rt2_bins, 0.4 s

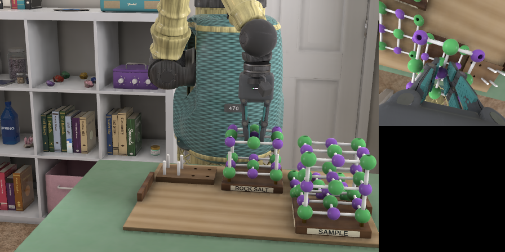R 648 19 133, 0 0 -100, -12 -99 0, 20. Camera 1872 -120 490, -96 -1 -27, -2 100 1

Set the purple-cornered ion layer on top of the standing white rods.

0 128 128 126 128 128 128 255
